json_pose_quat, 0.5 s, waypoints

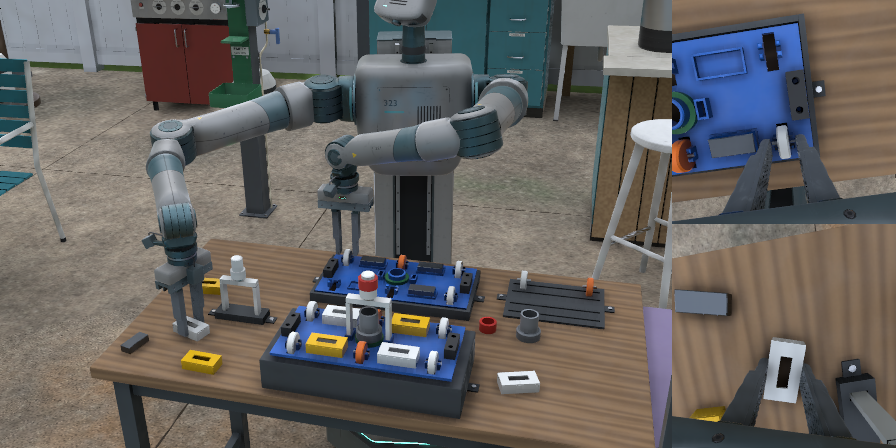R 656 -487 21, 0 0 -100, -88 48 0, 40. L 361 -161 63, 0 0 -100, -18 -98 0, 32. Base. Camera 2129 25 994, -89 -11 -44, -10 99 -4
{"right": {"position": [0.656, -0.487, 0.021], "rotation": [0.000, 0.509, -0.861, 0.002], "gripper": 0.040}, "left": {"position": [0.361, -0.161, 0.063], "rotation": [0.002, -0.996, 0.091, -0.001], "gripper": 0.032}, "base": [0.000, 0.000, 0.000]}

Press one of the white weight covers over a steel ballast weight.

{"right": {"position": [0.657, -0.488, 0.055], "rotation": [0.000, 0.508, -0.861, 0.001], "gripper": 0.030}, "left": {"position": [0.362, -0.161, 0.080], "rotation": [0.002, -0.996, 0.090, -0.001]}}
